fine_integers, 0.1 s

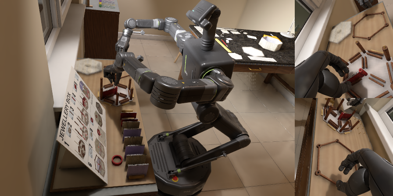R 425 -399 84, 0 0 -100, 50 87 0, 21, tips 15 29 124, 24 65 125, 6 65 125, -10 41 66, -21 39 60. L 506 -34 124, 0 -2 -100, -46 89 -2, 18, tips 15 -31 124, 23 -65 125, 6 -64 125, -10 -40 66, -21 -39 59. Base. Camera 585 923 775, -22 -76 -61, -98 17 14
42462,-39932,8437,-8149,-30334,-15,2089,1483,2902,12413,2370,6516,12543,645,6464,12534,-988,4051,6603,-2109,3905,5955,50602,-3354,12358,7455,-30453,304,1780,1517,-3146,12406,2335,-6452,12540,641,-6398,12537,-1000,-4018,6552,-2142,-3896,5949,0,0,0

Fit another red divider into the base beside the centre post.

42495,-39790,8470,-8146,-30336,11,2117,1481,2849,12384,2354,6510,12526,649,6457,12532,-996,4099,6547,-2078,3908,5956,48278,2397,12447,5176,-30911,151,1503,1517,-3046,12406,2335,-6352,12540,641,-6298,12537,-1000,-4018,6652,-2042,-3896,5949,0,6,2
